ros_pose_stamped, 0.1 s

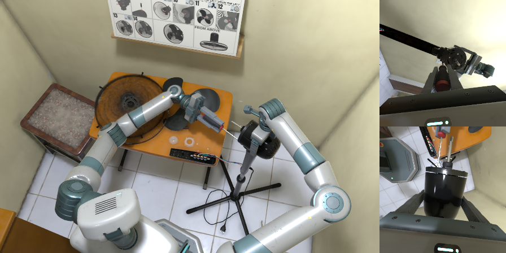R 625 -214 983, 1 -3 -100, 98 -22 1, 108. L 639 -21 924, -22 -97 7, 50 -6 86, 30. Base. Camera 29 -257 2259, 37 23 -90, 48 -88 -3
right_pose: {position: {x: 0.6250, y: -0.2136, z: 0.9833}, orientation: {x: 0.781, y: 0.624, z: -0.007, w: 0.014}}
right_gripper: {position: 0.1077}
left_pose: {position: {x: 0.6385, y: -0.0208, z: 0.9241}, orientation: {x: 0.675, y: 0.103, z: -0.270, w: 0.679}}
left_gripper: {position: 0.0295}
base: {forward: 0.0000, left: 0.0000, turn_left: 0.000}

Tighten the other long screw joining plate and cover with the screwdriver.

right_pose: {position: {x: 0.6260, y: -0.2136, z: 0.9832}, orientation: {x: 0.785, y: 0.619, z: -0.006, w: 0.013}}
right_gripper: {position: 0.0977}
left_pose: {position: {x: 0.6403, y: -0.0158, z: 0.9241}, orientation: {x: 0.665, y: 0.165, z: -0.328, w: 0.650}}
left_gripper: {position: 0.0002}
